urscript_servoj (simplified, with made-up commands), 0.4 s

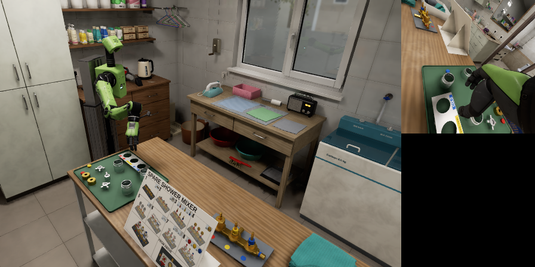R joints 55 46 59 -93 44, 544 -640 990, 1 -1 -100, 21 -98 1, 53, tips 15 13 124, 24 81 125, 6 81 125, -10 40 66. Torso joints 637. Base. Camera 1193 -1819 1775, -19 86 -47, 97 24 3
servoj([0.9539, 0.8066, 1.0213, -1.6287, 0.7721])
rq_move(113)
set_thumb([0.015, 0.013, 0.124])
set_index([0.024, 0.081, 0.125])
set_middle([0.006, 0.081, 0.125])
set_ring([-0.010, 0.040, 0.066])
set_torso([0.637])
set_base([0.000, 0.000, 0.0000])

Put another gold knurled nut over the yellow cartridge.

servoj([0.9567, 0.8064, 1.0167, -1.6313, 0.7679])
rq_move(112)
set_thumb([0.015, 0.012, 0.124])
set_base([0.018, -0.001, -0.1264])
